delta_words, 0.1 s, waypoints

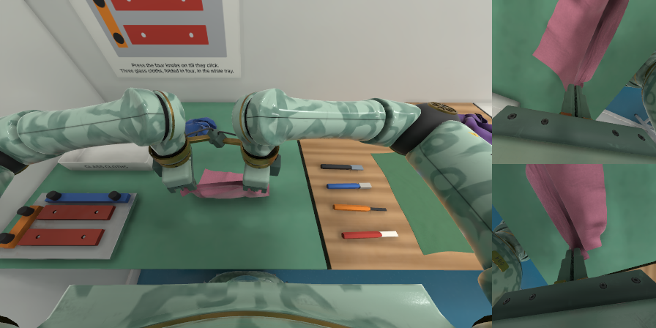R 23 371 195, -1 100 -1, 13 1 99, 2. L -137 369 195, 0 100 0, 24 0 -97, 2. Base. Head 0 55. Camera 1292, 0 82 57, 100 0 0

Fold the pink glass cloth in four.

R down 19 near 15 cw 1 open 3 L down 19 near 14 tipaway 0 open 3 B500500500 E499500
